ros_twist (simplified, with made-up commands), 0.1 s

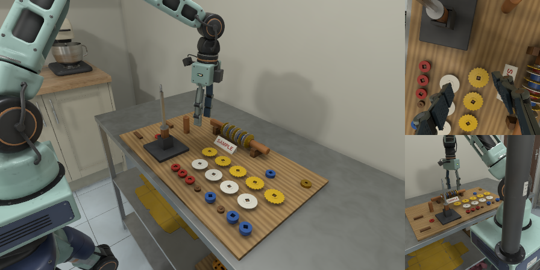R 539 14 169, -5 5 -100, 89 46 -2, 67. Base. Camera 92 -548 510, 54 68 -50, 79 -62 1

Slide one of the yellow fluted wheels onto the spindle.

twist: {linear: {x: 0.054, y: -0.068, z: -0.204}, angular: {x: 0.49, y: 0.27, z: 0.22}}
gripper: {position: 0.067}
cmd_vel: {linear: {x: 0.000, y: 0.000}, angular: {z: 0.00}}
